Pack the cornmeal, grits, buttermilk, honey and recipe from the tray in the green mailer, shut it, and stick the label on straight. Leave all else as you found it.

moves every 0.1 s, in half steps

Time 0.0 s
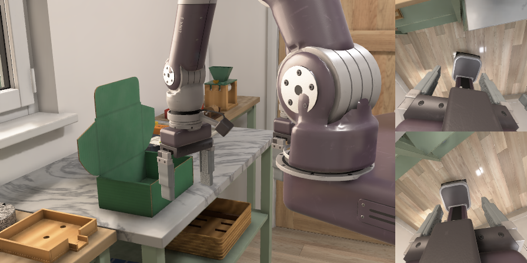C515 R550592508499600500572500569094e566467497 L490587470500600499572501569094e510467446

R501498498 L501498498
B500499502
B499495506
B498489511
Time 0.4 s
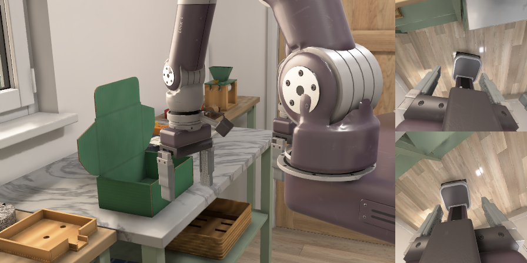C515 R549592508500600500571500570094e566467497 L491587470500600499571500570094e510467446

B498483517
B497478522
B497474528
B496468534
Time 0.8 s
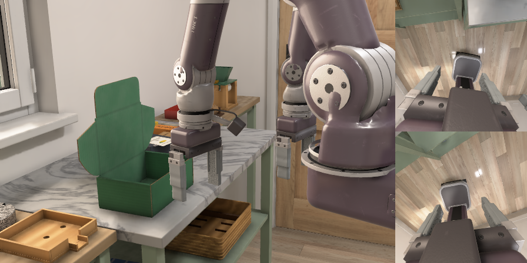C515 R552592511499600500566500575094e569467501 L496587469500600499566501575094e516467446

B496463539
B495459543
B495454548
B495450553
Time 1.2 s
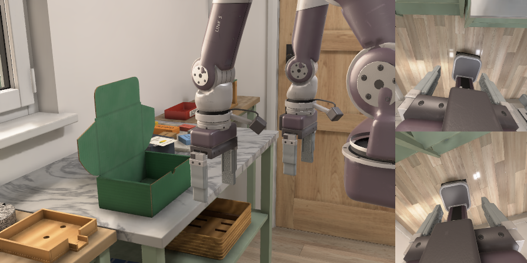C515 R555592518499600500555500584094e573467510 L506587468500600499555500584094e528467448

B495446557
B495443560
B494439564
B494437567
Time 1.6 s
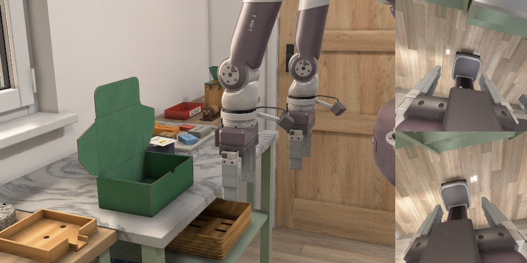C515 R558592528499600500539500592094e577467522 L518587470501600499539501592094e544467454

B494433571
B494431573
B494430574
B494428576
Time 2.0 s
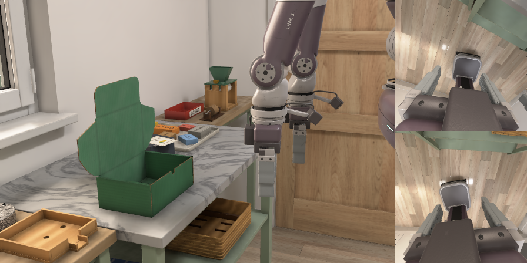C515 R559592539499600500517500598094e578467538 L533587474501600499517501598094e561467464

B494426577
B494425579
B495427577
B495425579
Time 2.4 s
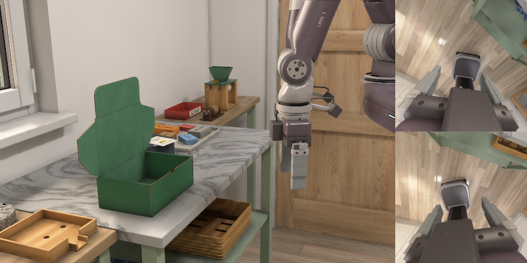C515 R557592552499600500494500600094e576467555 L547587483501600499494501600094e576467479

B494425579
B494427578
B494429574
B494429574
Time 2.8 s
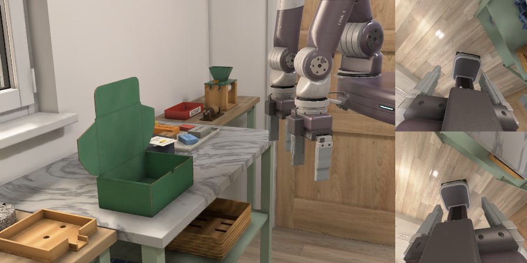C515 R552592564499600500471500596094e570467571 L558587494501600500471501596094e588467497

B494431572
B495435569
B495437567
B494440564
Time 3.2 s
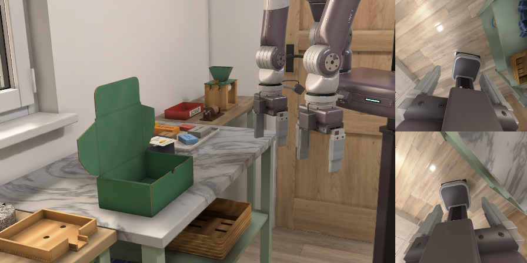C515 R545592573500600500452500588094e561467584 L566587506501600500452501588094e594467516

B494444560
B495447555
B495451551
B495455547
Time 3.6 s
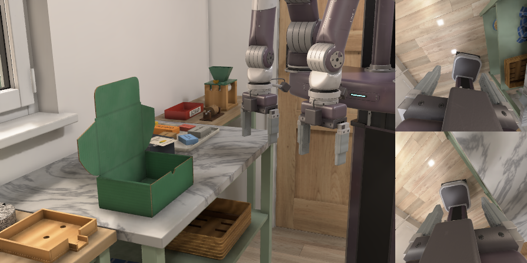C515 R539592579500600499438500578094e552467593 L570587516501600500438501579094e596467531

B496460543
B496465537
B496470532
B497475527
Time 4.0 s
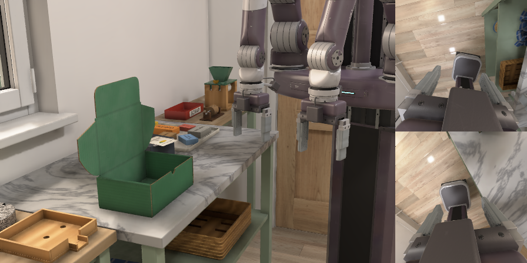C515 R534592582500600499430500571094e545467598 L572587523501600500430501571094e596467542

B497480522
B498485516
B499491509
hold
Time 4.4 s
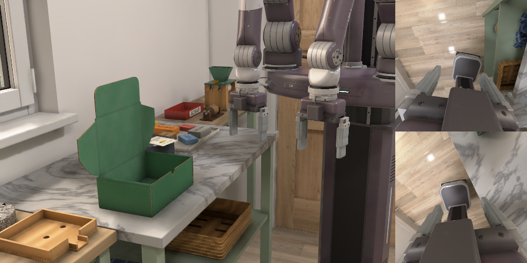C515 R532592584500600499427500568094e542467600 L572587526501600500427501568094e596467546

hold
hold
hold
hold
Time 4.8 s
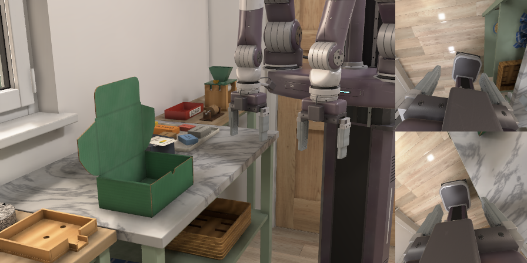C515 R532592583500600499427500568094e542467600 L573587526501600500427501568094e596467546

hold
R488498523
R473498550502500501500
R460498575
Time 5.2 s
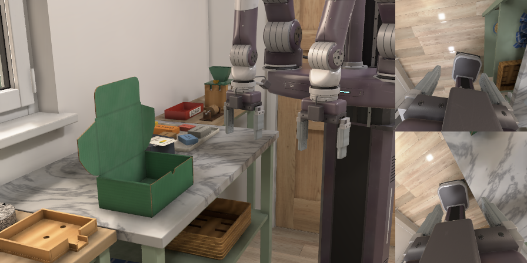C515 R528592590499600500427500568094e540467603 L573587526501600500427501568094e596467546

R450500592502502501500
R444500600503502502500
R443498602
R443496602503500502500
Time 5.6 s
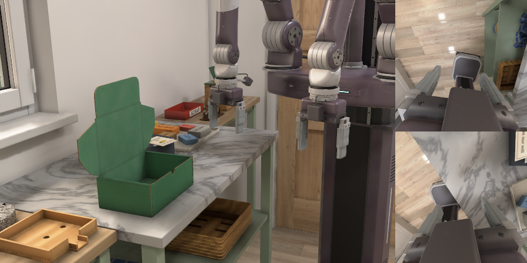C515 R516592612499600501428499569094e529466616 L572587526501600500427501568094e596467546

R441496601505502504500
R440494600
R440494602504500505500
R440496602
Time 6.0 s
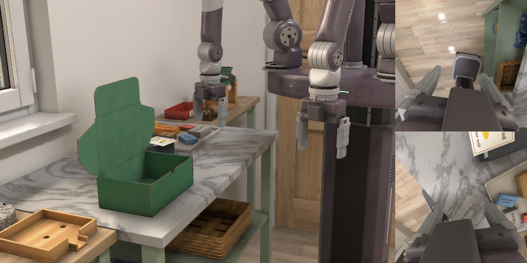C515 R504592633496600502428496569094e521467633 L572587526501600500427501568094e596467546

R438496601505502504500
R438494601
R438494601505502504500
R439494604
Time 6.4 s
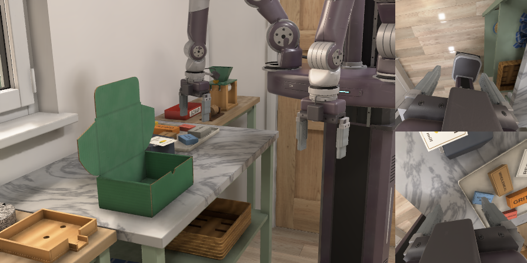C515 R491593655495600504429494570094e513468648 L572587526501600500427501568094e596467546

R438494606505500504500
R438494606505500504500
R439494604505502504500
R440496602
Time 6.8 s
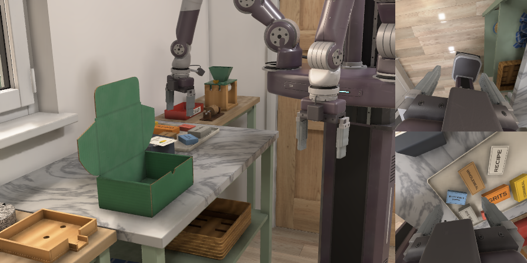C515 R478592678494600506429491570094e510471662 L572587526501600500427501568094e596467546

R443498602505502504500
R442498604
R440498605504500505500
R443498602504500505500
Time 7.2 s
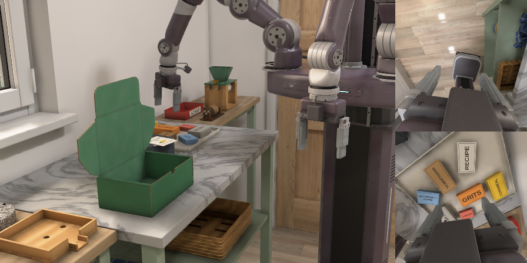C515 R465592700492599508430489570094e508479674 L572587526501600500427501568094e596467546

R446498594
R457498575503502502500
R472498552
R486496527503500502500
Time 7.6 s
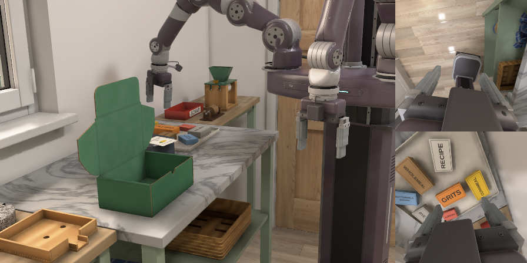C515 R457592714491599509431487571094e506488681 L572587526501600500427501568094e596467546

hold
hold
R503498500
hold
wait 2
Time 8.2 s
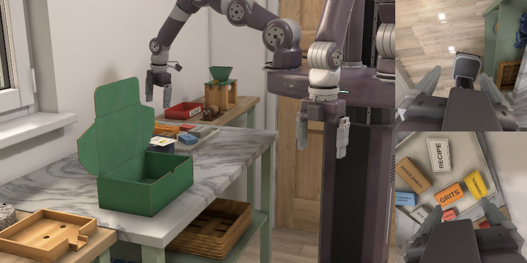C515 R457592714491599510431487571094e506488681 L572587526501600500427501568094e596467546

hold
R506496499
hold
hold
hold
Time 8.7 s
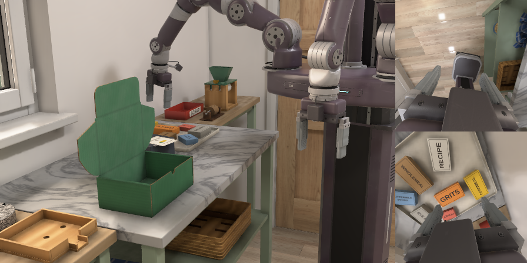C515 R457592714491599510431486571094e506488681 L572587526501600500427501568094e596467546

R487508515500488500484
R469518529500476500500
R455530541503464500500
R449536547503458500500
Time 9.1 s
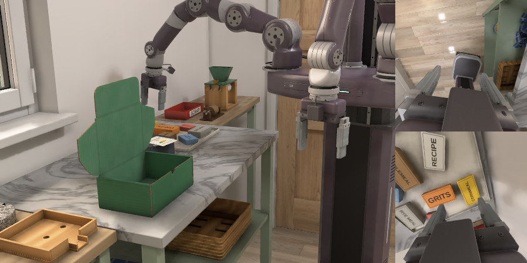C515 R450597721490599508418487555078e504497684 L572587526501600500427501568094e596467546

R455540544503462500500
R466540532502474501500
R483534517500486503500
R495526506
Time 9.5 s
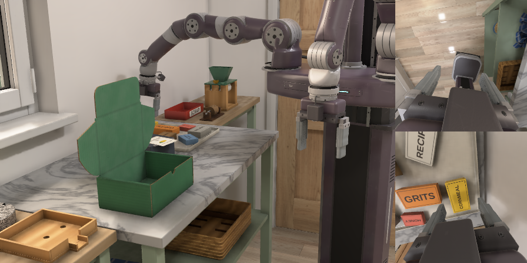C515 R443605727489599507410487541078e501516688 L572587526501600500427501568094e596467546

R502514501
R503502500502500501500
R503498500
hold
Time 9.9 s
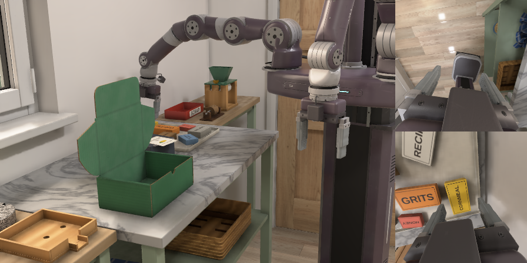C515 R443607727488599508410486541078e501517688 L572587526501600500427501568094e596467546

R503500500500500500492
R501514498
R502530497
R502538497
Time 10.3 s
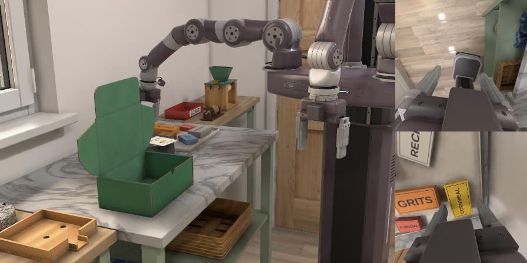C515 R443611727489599507410487541070e501521688 L572587526501600500427501568094e596467546

R503540500
R503530500
R503520500
hold
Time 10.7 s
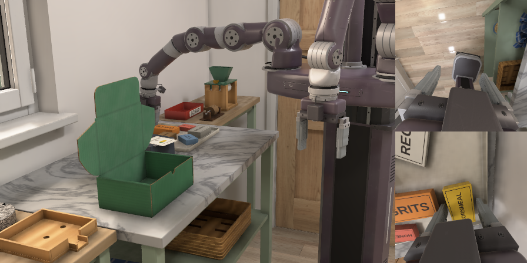C515 R443618727489599507410487541070e501528688 L572587526501600500427501568094e596467546

R503500500
R503498500
R503498500502500501483
R503498500
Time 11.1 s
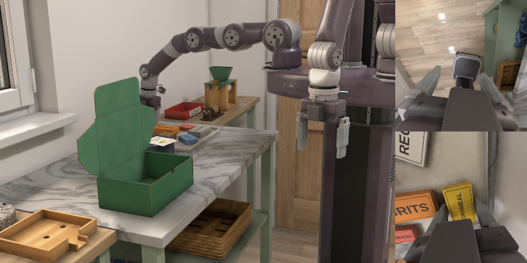C515 R443618727488599508410486540057e501528688 L572587526501600500427501568094e596467546

hold
hold
hold
R503498500498500499496
hold
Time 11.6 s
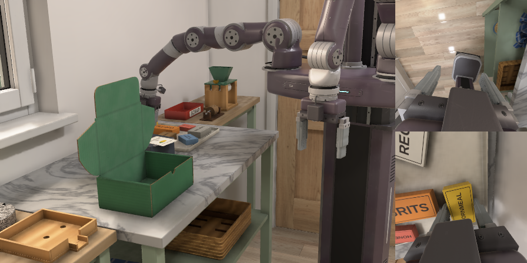C515 R443618727489599508410486540056e501528688 L572587526501600500427501568094e596467546

hold
R503498500
R503494500
R503472500
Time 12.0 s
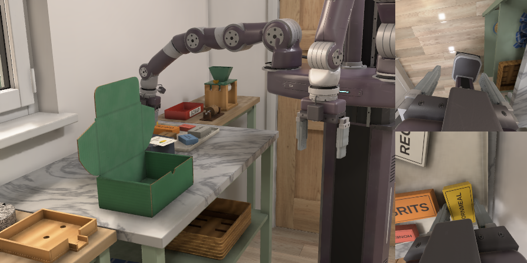C515 R443617727489599507410487541056e501528688 L572587526501600500427501568094e596467546

R503444500
R505422496
R508416489500502500500
R518430461498512499500
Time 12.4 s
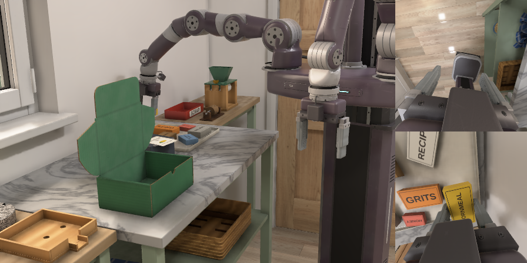C515 R444602725488599508410486542056e501513687 L572587526501600500427501568094e596467546

R531448431498522499500
R542468405497528498500
R547484391497532498500
R550494388497534498500
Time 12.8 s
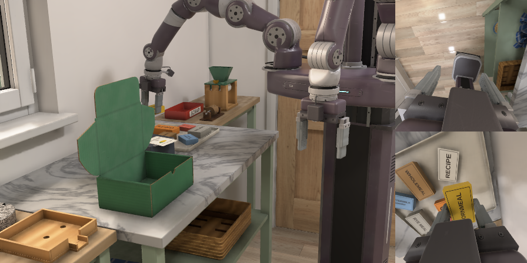C515 R452597704490599509421487560056e502493678 L572587526501600500427501568094e596467546

R550496388495534496500
R550496388495534496500
R550494388496534499500
R549494389496532499500
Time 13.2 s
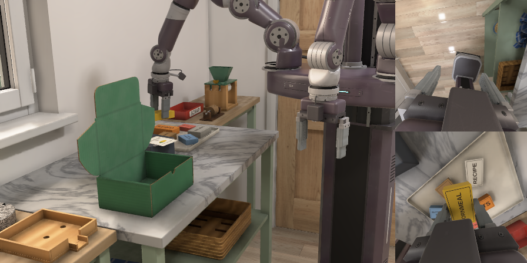C515 R462596680493599509439489578056e503482665 L572587526501600500427501568094e596467546

R549494389495532496500
R550496388495534496500
R550496388496534499500
R549496389496532499500
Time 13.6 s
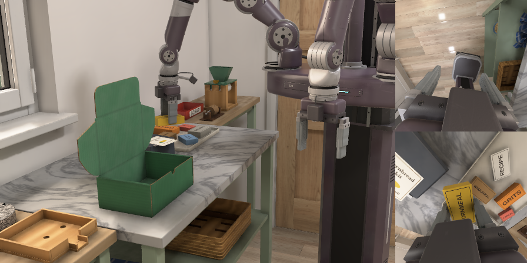C515 R471595656495600508460491591056e504476651 L572587526501600500427501568094e596467546

R550496388497534498500
R549496389495534496500
R550496388494534498500
R549496389496532499500
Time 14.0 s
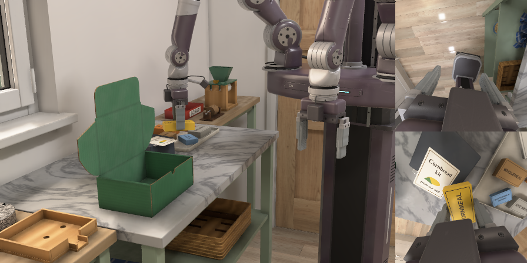C515 R481595632498600506484494599056e508473635 L572587526501600500427501568094e596467546

R549496389496532499500
R545496387496534499500
R537496386496534499500
R519494383494534498500
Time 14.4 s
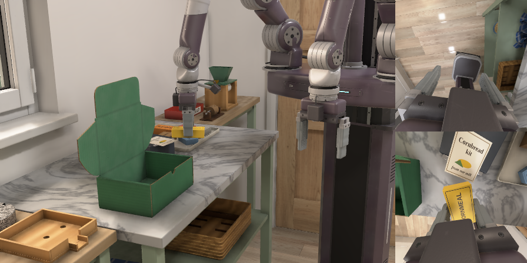C515 R489594608500600504509496600056e513472619 L572587526501600500427501568094e596467546

R499494383494534498500
R474494387494534498500
R452494393496534499500
R434496400496530499500
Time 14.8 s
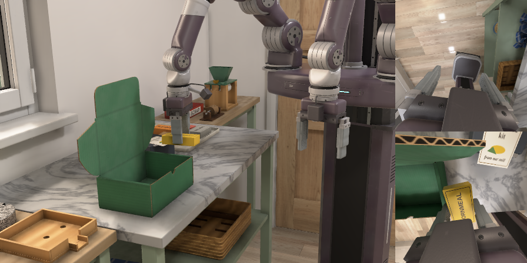C515 R482593584502600501533498594056e514477607 L572587526501600500427501568094e596467546

R425498406496524499500
R427500417497516500500
R434500427499508502500
R453502449499504502500
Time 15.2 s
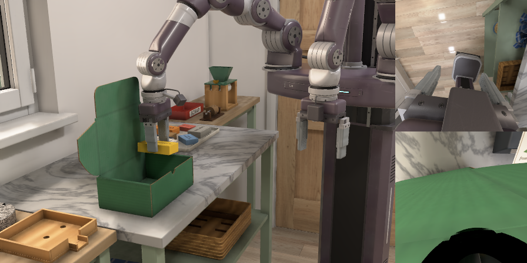C515 R467593567503600500542499591056e509490600 L572587526501600500427501568094e596467546

R476504472
R491502489
hold
R500496500499500502500
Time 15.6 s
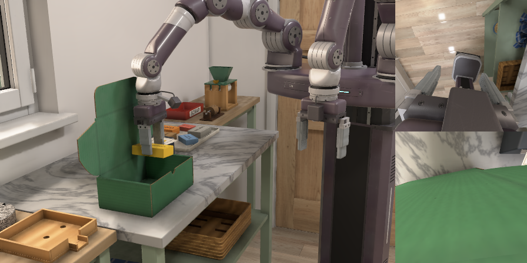C515 R465594565502600500543499590056e508494598 L572587526501600500427501568094e596467547

hold
R502502501
R500524500
R501546498
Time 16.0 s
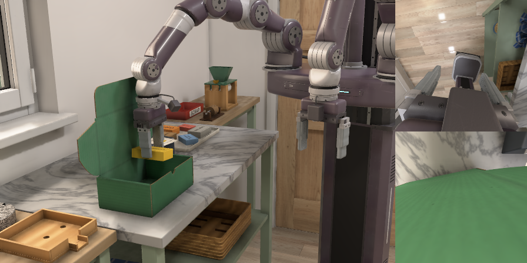C515 R464598565502600500543499590056e507496598 L572587526501600500427501568094e596467546

R501566498
R500576500497500500500
R500574500
R500564500
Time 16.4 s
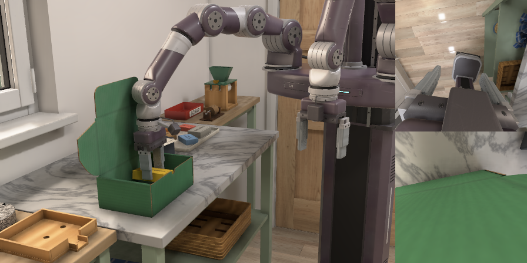C515 R464613564502600499543500590056e505508596 L572587526501600500427501568094e596467546

R503544500
R503526500500502500515
R503510500
R502506501
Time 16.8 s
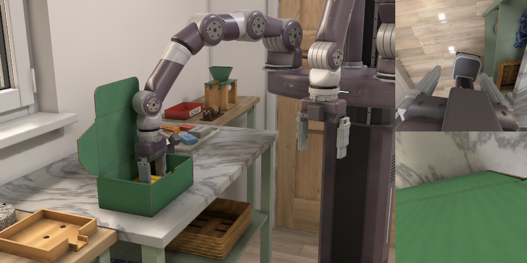C515 R464619564503600499544500590071e504515595 L572587526501600500427501568094e596467546

hold
R502498501
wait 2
R502470501
R502438501
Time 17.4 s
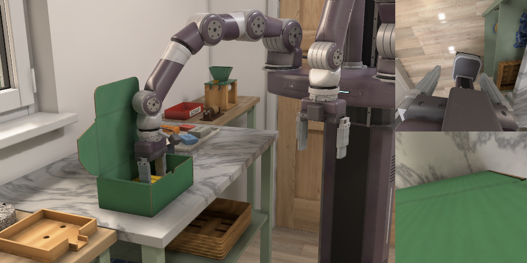C515 R464617564502600499544500590071e504513596 L572587526501600500427501568094e596467546

R502404501
R510390507500500500507
R532408534
R557436561
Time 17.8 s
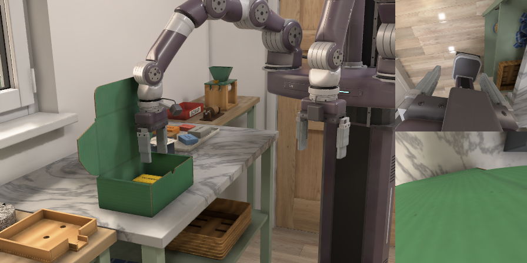C515 R467597567502600498544501590078e508494599 L572587526501600500427501568094e596467546

R575468580
R584488591
R580496601
R569496605503500500500
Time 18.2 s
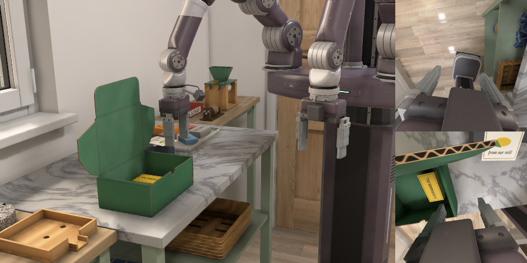C515 R482593585501600498544501590078e514478608 L572587526501600500427501568094e596467546

R551498614503502500500
R530498618
R505498622
R486498624
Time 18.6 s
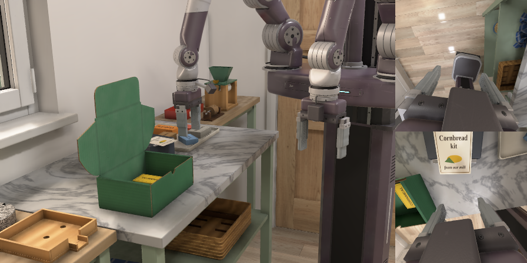C515 R489593610501600498544501590078e514472621 L572587526501600500427501568094e596467546

R477500622502502501500
R473500619502502501500
R470498619
R469496621
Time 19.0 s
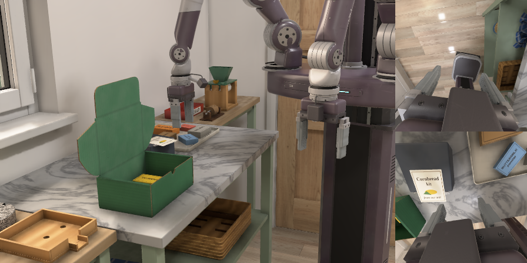C515 R483593636501600498545501589078e510472639 L572587526501600500427501568094e596467546

R470498622502502501500
R471498620
R471498620
R470498622
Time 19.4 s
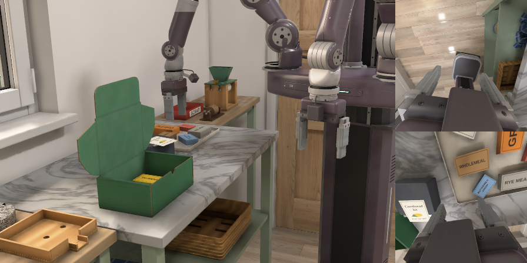C515 R476593662501600498546501589078e509474656 L572587526501600500427501568094e596467546

R469498621503502502500
R469498621
R470498622
R470500622
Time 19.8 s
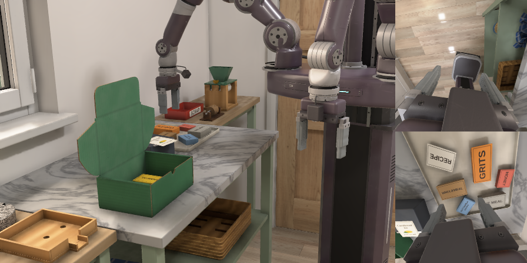C515 R469592688500600499547501588078e508480670 L572587526501600500427501568094e596467546

R472506616502502501500
R475518606
R484546570
R494568532
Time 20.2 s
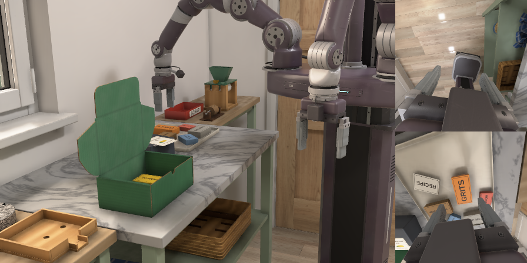C515 R464598709500600498548501588078e506492682 L572587526501600500427501568094e596467546

R500560510
R503540502
R502518501
R503506500
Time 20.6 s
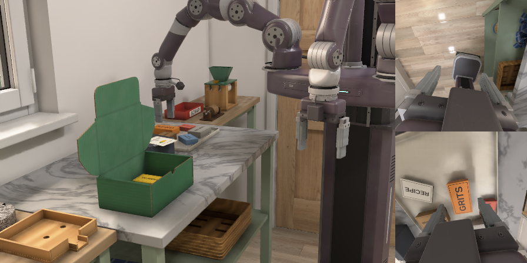C515 R464607710500600499548501588078e504500684 L572587526501600500427501568094e596467546

hold
hold
R502514501502500501492
R502532501502502501500
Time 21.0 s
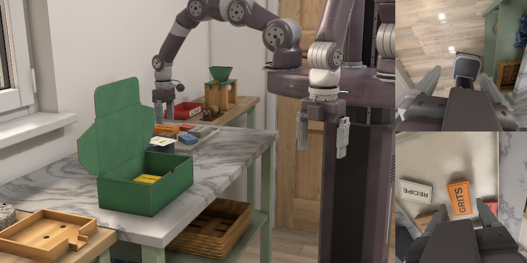C515 R464610710500600500548500588070e504501684 L572587526501600500427501568094e596467546

R503542500
R503542500
R503532500
R503520500
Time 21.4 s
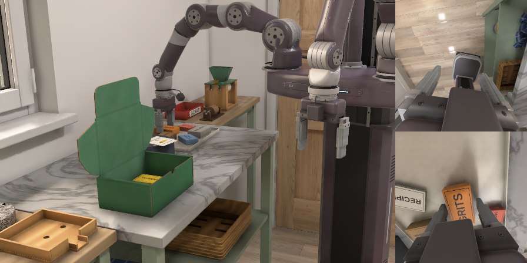C515 R464618710500600500548500588070e502508685 L572587526501600500427501568094e596467546

R501508498
hold
hold
R503498500500500500483
